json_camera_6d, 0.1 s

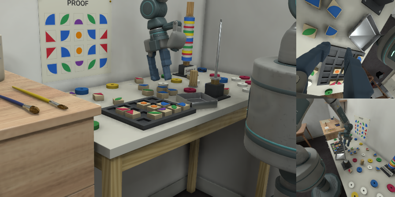R 67 -79 1201, 19 98 8, 74 -9 -67, 43. Base. Camera 348, 4 -96 -28
{"arm": {"position": [0.067, -0.079, 1.201], "rotation": [0.650, -0.185, 0.737, 0.736, -0.087, -0.671], "gripper": 0.043}, "base": [0.000, 0.000, 0.000]}

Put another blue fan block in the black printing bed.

{"arm": {"position": [0.043, -0.092, 1.249], "rotation": [0.623, -0.196, 0.757, 0.757, -0.094, -0.647], "gripper": 0.043}, "base": [0.000, 0.000, 0.000]}
